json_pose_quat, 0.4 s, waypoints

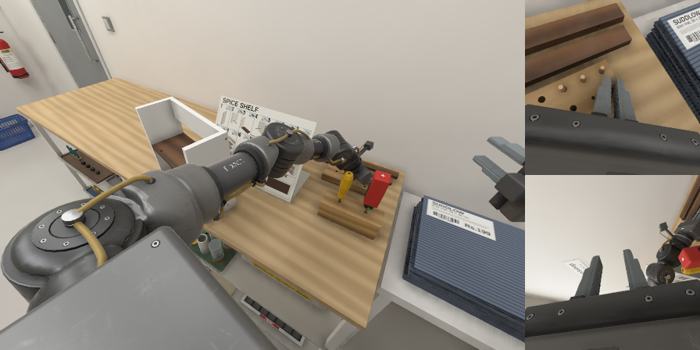R 644 -20 386, 73 68 -2, -1 -1 -100, 32. L 838 193 49, 63 -33 -70, -47 -88 0, 6. Base. Head 44 42. Camera 111 57 629, 54 51 -67, 69 -72 0
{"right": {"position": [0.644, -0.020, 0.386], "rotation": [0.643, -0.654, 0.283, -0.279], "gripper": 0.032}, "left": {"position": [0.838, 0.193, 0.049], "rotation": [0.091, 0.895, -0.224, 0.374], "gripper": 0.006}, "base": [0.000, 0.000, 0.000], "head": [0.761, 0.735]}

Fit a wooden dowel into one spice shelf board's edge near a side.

{"left": {"position": [0.824, 0.209, 0.196], "rotation": [0.100, 0.897, -0.202, 0.379], "gripper": 0.000}, "head": [0.759, 0.735]}
